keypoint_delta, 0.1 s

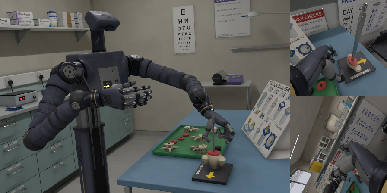R -28 138 1010, 90 -17 40, 42 9 -90, 96, tips 15 -12 123, 21 106 124, 4 106 125, -13 107 122, -28 104 102. L 253 398 1111, -22 88 -43, -89 0 46, 35, tips 16 -12 112, 15 -82 112, 6 -44 74, -10 -41 66, -21 -39 60. Camera 492, -1 17 99, 100 7 0

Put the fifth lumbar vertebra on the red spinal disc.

R499500499 L501500502496500502504500498t500500500i499499500m500500500r500501501l500500500
